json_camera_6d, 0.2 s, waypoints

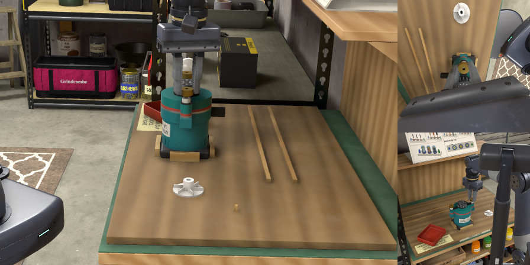R -23 -87 1231, -4 94 35, -95 7 -31, 24. Camera 525, 3 -94 -35
{"arm": {"position": [-0.023, -0.087, 1.231], "rotation": [0.311, 0.339, -0.888, -0.950, 0.073, -0.305], "gripper": 0.024}}

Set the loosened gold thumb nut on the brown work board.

{"arm": {"position": [-0.023, -0.087, 1.231], "rotation": [0.677, 0.283, -0.680, -0.735, 0.204, -0.647], "gripper": 0.014}}
